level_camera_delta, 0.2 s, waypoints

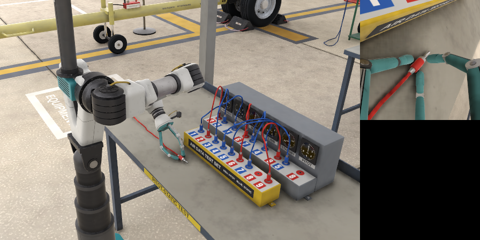R 13 1000 1451, 47 60 -64, -52 -40 -76, 27, tips 0 -20 199, 17 10 199, -17 10 199. Base. Camera 1020, 0 49 87, 100 -1 0

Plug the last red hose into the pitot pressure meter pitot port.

R501506499500500500499t500500500i500500500m500500500 B500500500
